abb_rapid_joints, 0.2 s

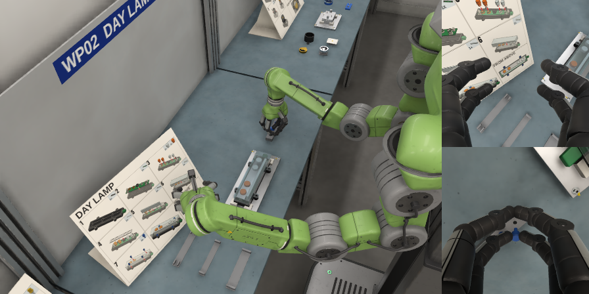R joints 11 -7 55 60 50 -135 -6, 506 -277 67, 1 0 -100, 70 71 0, 0, tips 18 -7 146, 18 4 146, -18 12 146, -18 -11 146. L joints 24 -11 68 60 88 -119 71, 587 217 240, 48 -59 -65, -77 -63 0, 60, tips 18 38 147, 18 -38 147, -18 -38 146, -18 38 146. Torso joints 784. Base. Camera 196 787 1172, 31 -60 -74, -91 -41 -5
T_ROB_R: MoveAbsJ [10.6,-7.4,54.6,59.6,50.2,-134.9,-5.7], vmax, fine, tool0;
T_ROB_R: g_MoveTo 0.0;
T_ROB_R: Set_thumb [18.4,-6.6,145.6];
T_ROB_R: Set_index [18.4,4.4,145.6];
T_ROB_R: Set_middle [-18.4,11.6,146.3];
T_ROB_R: Set_ring [-18.4,-11.5,146.4];
T_ROB_L: MoveAbsJ [23.8,-10.7,68.4,59.6,88.2,-119.0,70.7], vmax, fine, tool0;
T_ROB_L: g_MoveTo 59.6;
T_ROB_L: Set_thumb [18.4,37.9,146.6];
T_ROB_L: Set_index [18.4,-37.7,146.9];
T_ROB_L: Set_middle [-18.4,-38.0,146.5];
T_ROB_L: Set_ring [-18.4,37.9,146.5];
Set_torso [784.2];
Set_base [0.0,0.0,0.0];

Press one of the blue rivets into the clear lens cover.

T_ROB_R: MoveAbsJ [6.5,-9.9,57.9,63.2,57.1,-144.4,0.5], vmax, fine, tool0;
T_ROB_R: Set_thumb [18.4,1.3,141.7];
T_ROB_R: Set_index [18.4,-7.6,139.4];
T_ROB_R: Set_middle [-18.4,-3.6,139.7];
T_ROB_R: Set_ring [-18.4,2.9,140.1];
T_ROB_L: MoveAbsJ [23.8,-11.0,68.3,59.3,87.8,-118.4,69.9], vmax, fine, tool0;
T_ROB_L: g_MoveTo 60.1;
T_ROB_L: Set_thumb [18.4,38.4,146.6];
T_ROB_L: Set_index [18.4,-37.4,146.9];
T_ROB_L: Set_middle [-18.4,-38.3,146.5];
T_ROB_L: Set_ring [-18.4,37.6,146.5];
Set_torso [787.9];
Set_base [-0.1,0.1,0.0];
